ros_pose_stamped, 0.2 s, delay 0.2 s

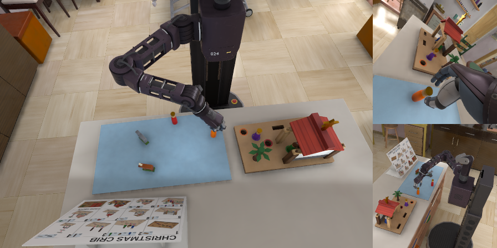R 433 -71 844, 0 0 -100, 45 90 -1, 34, tips 12 16 104, 20 63 105, 5 63 105, -8 34 56, -18 33 50. Base. Camera 831 -161 1597, -48 -3 -87, 7 99 -7
pose: {position: {x: 0.4327, y: -0.0711, z: 0.8437}, orientation: {x: -0.229, y: -0.973, z: 0.002, w: 0.001}}
gripper: {position: 0.0339}
thumb: {thumb_x: 0.0123, thumb_y: 0.0164, thumb_z: 0.1045}
index: {index_x: 0.0200, index_y: 0.0627, index_z: 0.1053}
middle: {middle_x: 0.0048, middle_y: 0.0630, middle_z: 0.1054}
ring: {ring_x: -0.0083, ring_y: 0.0339, ring_z: 0.0556}
little: {little_x: -0.0180, little_y: 0.0329, little_z: 0.0497}
base: {forward: 0.0000, left: 0.0000, turn_left: 0.000}

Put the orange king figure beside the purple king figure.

pose: {position: {x: 0.4335, y: -0.0705, z: 0.8117}, orientation: {x: -0.229, y: -0.973, z: 0.002, w: 0.001}}
gripper: {position: 0.0343}
thumb: {thumb_x: 0.0122, thumb_y: 0.0165, thumb_z: 0.1045}
index: {index_x: 0.0196, index_y: 0.0636, index_z: 0.1053}
middle: {middle_x: 0.0048, middle_y: 0.0636, middle_z: 0.1054}
ring: {ring_x: -0.0083, ring_y: 0.0340, ring_z: 0.0551}
little: {little_x: -0.0174, little_y: 0.0329, little_z: 0.0492}
base: {forward: 0.0000, left: 0.0001, turn_left: 0.000}
